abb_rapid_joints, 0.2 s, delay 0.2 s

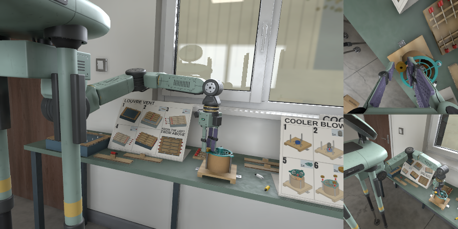R joints 7 107 92 95 73 86 -158, 529 -434 852, 0 0 -100, 84 -54 0, 31. Torso joints 589. Base. Camera -302 -538 1114, 94 30 -16, 32 -95 6
MoveAbsJ [6.6,107.1,92.4,95.3,73.2,86.2,-158.3], vmax, fine, tool0;
g_MoveTo 31.1;
Set_torso [589.2];
Set_base [0.0,0.0,0.0];

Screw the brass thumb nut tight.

MoveAbsJ [6.4,104.4,90.1,95.2,75.4,88.6,-133.3], vmax, fine, tool0;
g_MoveTo 14.5;
Set_torso [590.2];
